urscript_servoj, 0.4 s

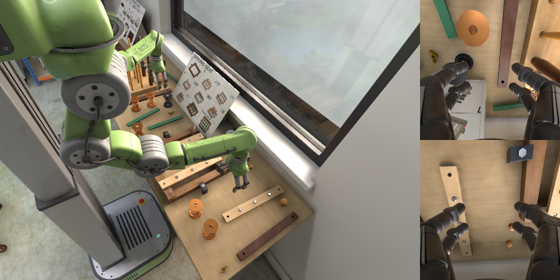R joints 14 -22 62 55 142 115 42, 447 -289 112, 1 0 -100, 7 100 0, 75, tips 19 -45 146, 18 46 147, -18 46 146, -18 -46 146. L joints 33 -2 51 43 143 112 21, 460 442 115, 0 0 -100, -1 100 0, 66, tips 18 41 147, 18 -41 147, -18 -41 147, -18 41 147. Torso joints 815. Base. Camera 36 -610 911, 42 51 -75, 83 -55 9
servoj([0.2424, -0.3919, 1.0748, 0.9568, 2.4763, 2.0020, 0.7333]) # right
rq_move(103) # right
set_thumb([0.019, -0.045, 0.146]) # right
set_index([0.018, 0.046, 0.147]) # right
set_middle([-0.018, 0.046, 0.146]) # right
set_ring([-0.018, -0.046, 0.146]) # right
servoj([0.5716, -0.0373, 0.8967, 0.7482, 2.5024, 1.9581, 0.3666]) # left
rq_move(122) # left
set_thumb([0.018, 0.041, 0.147]) # left
set_index([0.018, -0.041, 0.147]) # left
set_middle([-0.018, -0.041, 0.147]) # left
set_ring([-0.018, 0.041, 0.147]) # left
set_torso([0.815])
set_base([0.000, 0.000, 0.0000])

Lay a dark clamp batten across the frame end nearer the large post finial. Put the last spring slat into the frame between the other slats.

servoj([0.2424, -0.3884, 1.0733, 0.9546, 2.4770, 2.0012, 0.7333]) # right
rq_move(101) # right
set_thumb([0.019, -0.046, 0.146]) # right
servoj([0.5701, -0.0356, 0.8958, 0.7475, 2.5024, 1.9575, 0.3681]) # left
